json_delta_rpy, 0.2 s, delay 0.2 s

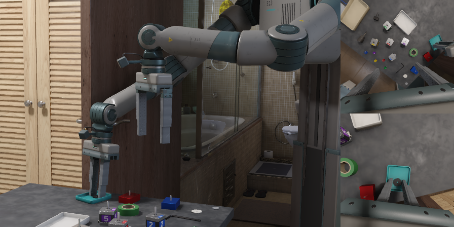R 751 -135 17, 10 4 -99, 32 -95 0, 33. L 703 167 253, 0 0 -100, 0 -100 0, 128. Camera 1285 1331 473, -47 -87 -12, -88 48 1

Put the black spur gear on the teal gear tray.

{"right": {"position": {"x": -0.7, "y": 0.7, "z": 6.9}, "grip": 0.36}}
